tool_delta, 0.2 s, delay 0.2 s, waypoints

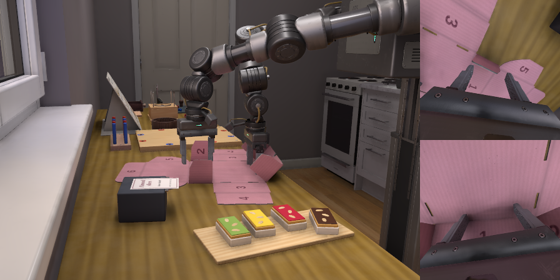R 148 391 1256, 0 100 0, -16 0 99, 100. L -37 328 1125, 0 100 0, -96 0 -29, 70. Camera 1206, 0 23 97, 100 0 0

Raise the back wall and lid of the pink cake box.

R500500512500500499501 L503491532500500498500
